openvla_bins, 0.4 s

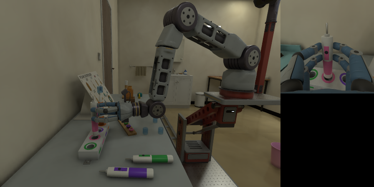R -181 77 598, -98 6 -20, -21 -20 96, 23, tips 18 -19 146, 18 20 146, -18 20 146, -18 -19 146. Camera 347, 2 -98 -21

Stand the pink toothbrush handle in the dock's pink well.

128 130 129 130 125 130 17 128 128 128 128 128 128 128 128 128 128 128 128
